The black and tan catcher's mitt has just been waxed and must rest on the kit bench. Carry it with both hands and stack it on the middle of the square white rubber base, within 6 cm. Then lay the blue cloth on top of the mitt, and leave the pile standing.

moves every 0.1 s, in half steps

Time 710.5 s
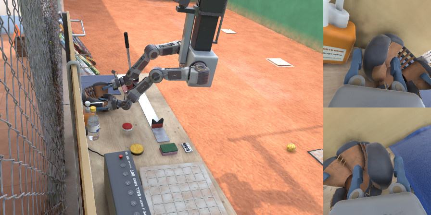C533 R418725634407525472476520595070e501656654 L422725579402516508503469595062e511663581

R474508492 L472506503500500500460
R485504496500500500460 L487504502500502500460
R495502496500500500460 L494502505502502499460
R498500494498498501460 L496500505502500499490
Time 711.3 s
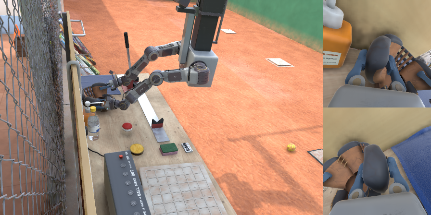C533 R415725632408525470476522594044e501659655 L419725580402515511505467594041e512667580

R500504507503502500490 L499504496496496498490
L500504493496494498490
L500504493496494498500
hold
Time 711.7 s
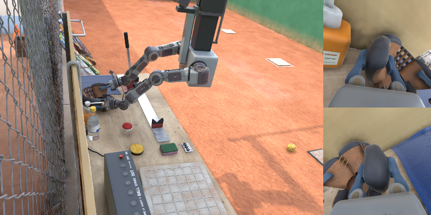C533 R415725632408524470476522594045e501660655 L419725580402515511505467594041e512667580

hold
hold
hold
R512488513 L508486501
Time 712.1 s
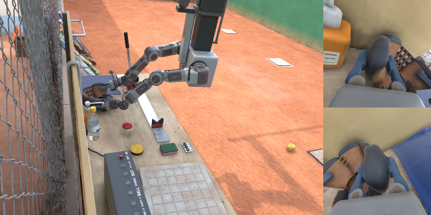C533 R415725632407524471476522595045e501660655 L419725580402515511505467594041e512667580

R526468515 L523466510
R554446522 L548444521
R574430525e502384503 L569428528e495374526
R593428528e506380511 L588424531e505370516
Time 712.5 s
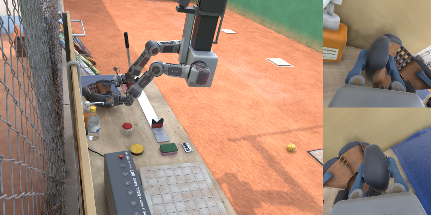C533 R424717635408525471476523595045e501648653 L428717583402517511505467594041e511654584

R607430532e510386520 L602426536
R610428533e517394520 L605426536
R606428535e515404534 L603426538
R600430533e512416546 L594428535
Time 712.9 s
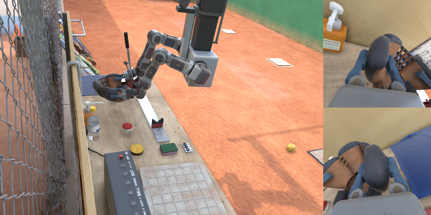C533 R442706640408526472477522595044e503630656 L446706589402517510504468595041e513635586

R586436528e509432548 L581434532
R559454518e506456538 L554452522
hold
R511488502
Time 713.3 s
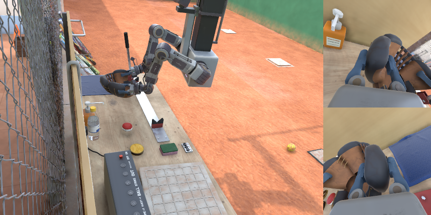C533 R451700644407525472477521595044e504622663 L455699592402517510504468595041e516625580

hold
hold
hold
L496496501 B500502502
B499508506
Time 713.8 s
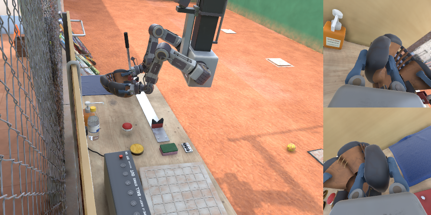C533 R451699643407525472477521595044e504622663 L455699592402517510504468595041e516625579

B498517512
B497526518
B495534525
B494542531
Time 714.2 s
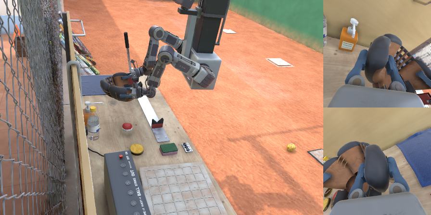C533 R453699628409525468473521594044e505622650 L460699577401516505499468595041e521625567

B493549536
B492555541
B491560545
B490565548
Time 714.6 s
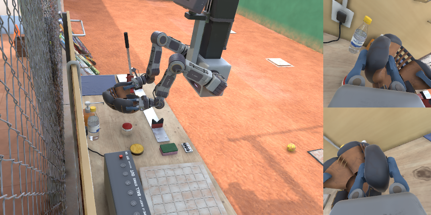C533 R461699591413525457462521590044e511622620 L474699541402516493488468594041e536625539

B489568550
B488571552
B488571552
B488571552
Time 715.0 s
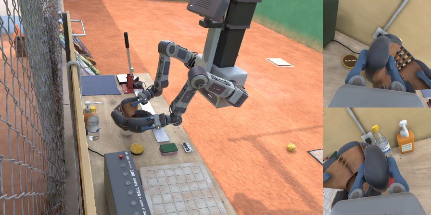C533 R478699546421525445449521583044e523622581 L498699498404516478474468591041e560625506

B489570552
B489568551
B490564548
B491560544
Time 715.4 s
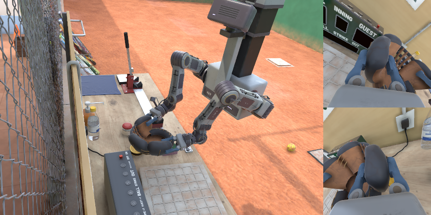C533 R502699504430525433437521575044e540622546 L528699460408516464461468586041e588625477

B492555540
B493548536
B494541530
B495533524
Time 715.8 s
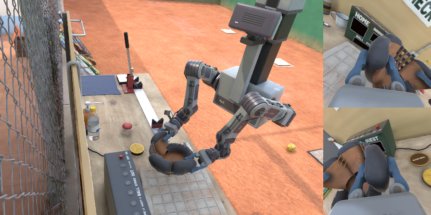C533 R522700477437525426429521567044e556622523 L554699436412516455452468582041e611625459

B497525518
B498517513
hold
hold
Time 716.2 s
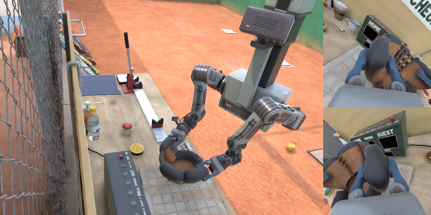C533 R531700467440525424427521565044e562622514 L564699427414517451449468580041e620625453

hold
hold
hold
hold
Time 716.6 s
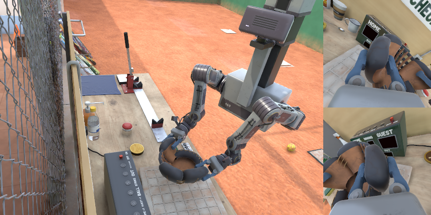C533 R530700468440525424427521565044e562622515 L563699428414516451449468580041e620625453

hold
R498520481500500500500 L498522481500500500500
R497544462 L497544462
R497566450 L496566451
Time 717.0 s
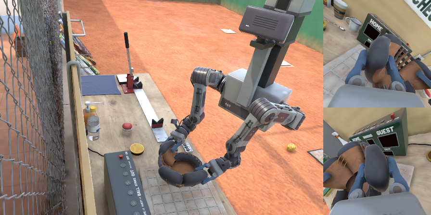C533 R530704464440525424427521565044e562625513 L563703425414516452449467580041e618628455

R497572450 L496574451
R498572461 L497574462
R500566473 L499568476
R501554484 L499556486
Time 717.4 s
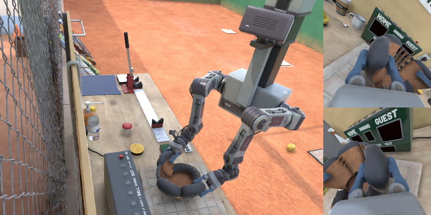C533 R529716458440525424427521565044e563637508 L562715419414516452449467580041e613640456

R501542492 L500544493
R501526494 L498528497
L499514498
R502504499
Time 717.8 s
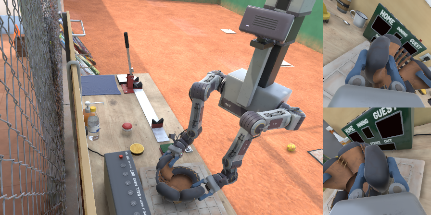C533 R529719458440525424427521565044e563642507 L562719418414516452449467579041e613645455

hold
hold
hold
R500508500502500499528 L498506501498500497531
hold
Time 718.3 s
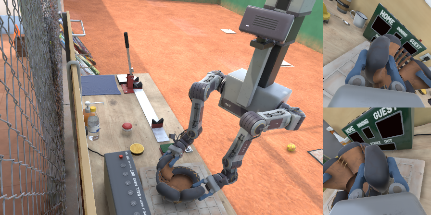C533 R529719458440524424427521565044e563642507 L562719418414515452449467580041e613645455

hold
L496502501
hold
hold
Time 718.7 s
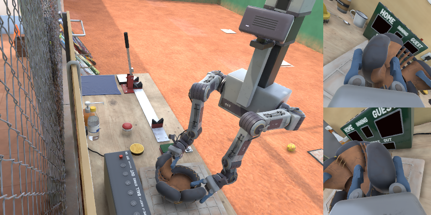C533 R529720458440525424427521565072e563643507 L562720418414516452449468580068e613646455

hold
hold
R514494512e484490512 L517496510
R533482538 L546488525
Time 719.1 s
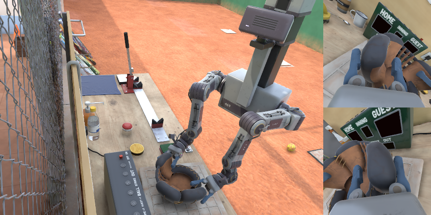C533 R530720459440525424427521565072e563643507 L563719419414516452449468580072e613646455

R550460563499502496500 L573466540506498501500
R556434578496504488500 L586442551512494503500
R544400569490506477500 L573408548524492505500
R523370548486508468500 L546378535536488508500
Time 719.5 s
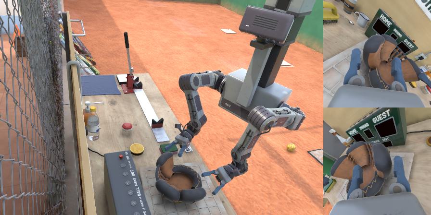C533 R538709470440529425431528566072e550637518 L576710426416519450446462575072e618635450

R502352529482510459500e475364614 L522358523544486509500e600342480
R490344517481512454500e506346621 L509348518550484510500e639350466
R490342513481512452500e519356638 L503344518551486512500e666374458
R490342513482512449500 L502340519554486512500e666392478
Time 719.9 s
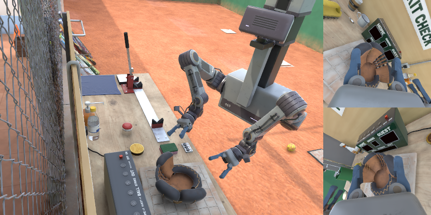C533 R536685474443536426445550567072e547616537 L578686428419529449443441557072e637611445

R487344512481516444500 L499340516557482512500e651404512
R478344511480520440500 L497340512562474513500e633418538
R472346509478526434500 L495344506568466514500e617438542
R466348508477530430500 L494344505572460516500e601466524
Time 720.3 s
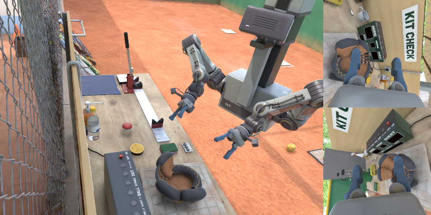C533 R532660475448546428474572564072e550604562 L577661430424541450442422524072e659597448

R462360506478532427500e506500575 L491356504572456516500e572490499
R460380503479536426500e498506541 L487374500572454516500e534506482
R454406499482538426500 L484400495572450516500e499506488
R452428496483540428500 L480424493571448514500e477502502
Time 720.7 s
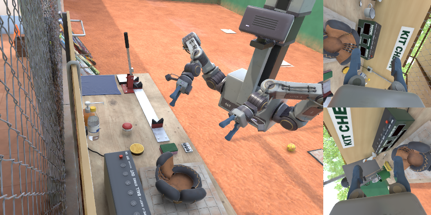C533 R526641476455557432518581556072e551604571 L575641430433555451449417477072e668596447

R452446493485540434500 L478444491565450514500
R457456492487536440500 L480456493556454511500
R468470494491528454500 L484468495542464509500
R482480496494516472500
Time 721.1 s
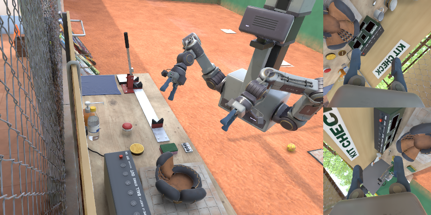C533 R519634475462566435553573544072e551603568 L572634429441566454464427442072e662596449

R492492499 L494492499
L499498498503498500500
hold
hold
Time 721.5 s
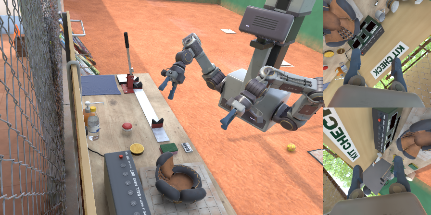C533 R518633474463567435556571542072e551603567 L572633429442567455465429439072e661596450

hold
B500497499
B500491496
B501484493
B501478491
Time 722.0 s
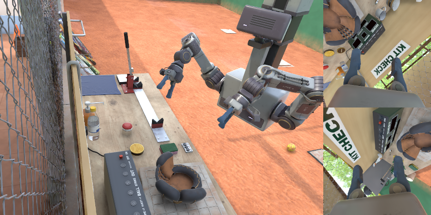C533 R515633478463567436556571541072e549603570 L568633432441567455464429440072e658596452

B501472489
B501466486
B501461483
B501455481
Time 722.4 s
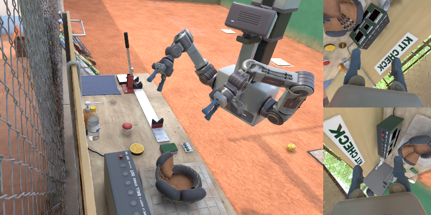C533 R504633493460567437558571539072e541603583 L555633444439567458462429441072e645596461

B500450479
B500445477
B501441475
B501438473
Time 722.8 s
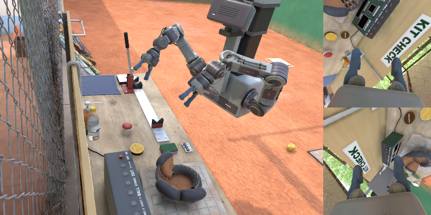C533 R486633518456567440561571535072e530603606 L534633467437567462458429444072e625596477

B501434472
B501431471
B501429470
B500427469
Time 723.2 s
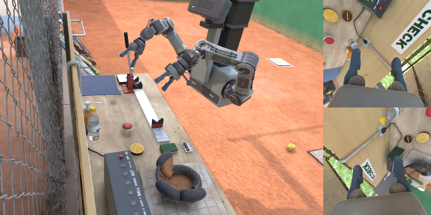C533 R466633553451567444563571530072e517603636 L509633497434567467454429447072e601596500

B500425468
B500424468
B501425468
B501425468
